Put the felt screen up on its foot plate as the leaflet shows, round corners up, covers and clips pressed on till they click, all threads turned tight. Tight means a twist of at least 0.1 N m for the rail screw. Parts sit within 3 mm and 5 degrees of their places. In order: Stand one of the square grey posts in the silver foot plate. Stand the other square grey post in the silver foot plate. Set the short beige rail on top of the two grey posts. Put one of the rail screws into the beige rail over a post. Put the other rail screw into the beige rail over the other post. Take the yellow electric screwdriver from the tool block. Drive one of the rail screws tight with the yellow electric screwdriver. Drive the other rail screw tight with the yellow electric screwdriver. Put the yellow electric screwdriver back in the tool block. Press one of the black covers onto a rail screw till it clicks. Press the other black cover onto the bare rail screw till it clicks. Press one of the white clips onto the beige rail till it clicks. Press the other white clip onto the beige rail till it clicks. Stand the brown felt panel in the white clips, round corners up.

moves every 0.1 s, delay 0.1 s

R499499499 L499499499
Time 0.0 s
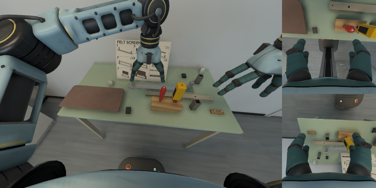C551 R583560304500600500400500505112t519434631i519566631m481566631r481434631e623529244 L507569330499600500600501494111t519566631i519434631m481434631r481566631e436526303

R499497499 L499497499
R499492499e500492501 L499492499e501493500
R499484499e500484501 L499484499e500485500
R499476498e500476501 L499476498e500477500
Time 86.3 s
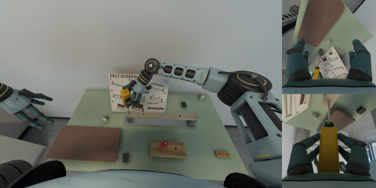C551 R481606325440574470546501411035t518474630i519526631m481526630r481475631e578557300 L397593300515598509447500585111t519566631i519434631m481434631r481566631e376564224

hold
hold
hold
hold
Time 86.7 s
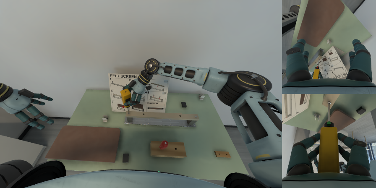C551 R481606325440574470546501411035t518474630i519526631m481526630r481475631e579557300 L397593300515598509447500585111t519566631i519434631m481434631r481566631e376564224

R501504499
hold
R501504499
hold
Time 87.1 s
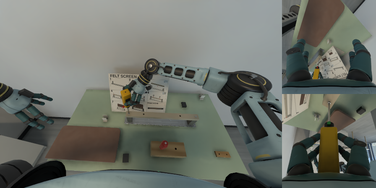C551 R482606325440574470546501411035t518474630i519526631m481526630r481475631e579557300 L397593300515598509447500585111t519566631i519434631m481434631r481566631e376564224

R501504499
hold
R501504499
hold
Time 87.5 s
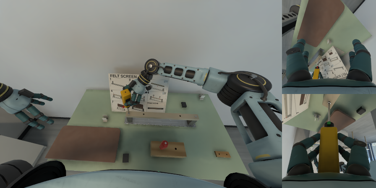C551 R482606325440574470546501411035t518474630i519526631m481526630r481475631e579557300 L397593300515598509447500585111t519566631i519434631m481434631r481566631e376564224

hold
R501504499
hold
hold
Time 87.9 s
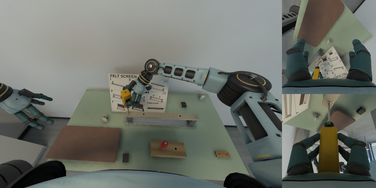C551 R482606325440574470547502412035t518474630i519525631m481527631r481475631e579557300 L397593300515598509447500585111t519566631i519434631m481434631r481566631e376564224

hold
R501504500
hold
hold
